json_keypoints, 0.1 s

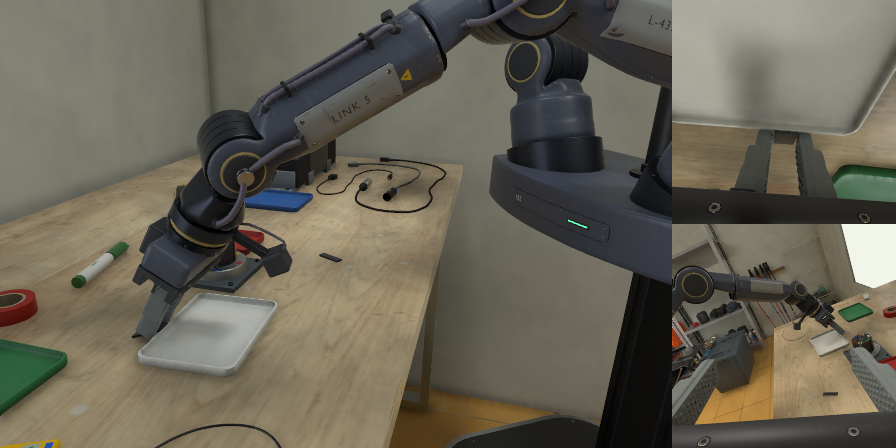R 325 -310 281, 57 82 -7, 77 -56 -30, 110. L 751 63 23, 42 -24 -88, 50 87 0, 20. Camera 712 614 319, -28 -90 -33, -95 30 1
{"right": {"points": [256.3, -407.8, 289.7, 274.5, -273.0, 300.5, 374.9, -346.2, 262.1]}, "left": {"points": [700.3, 91.3, 127.6, 760.6, 79.6, 22.6, 740.9, 45.4, 22.5]}}

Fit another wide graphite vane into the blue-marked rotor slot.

{"right": {"points": [256.3, -407.7, 289.7, 274.6, -272.9, 300.4, 374.9, -346.1, 262.2]}, "left": {"points": [699.1, 89.3, 144.8, 758.8, 75.1, 40.4, 741.2, 46.6, 39.6]}}
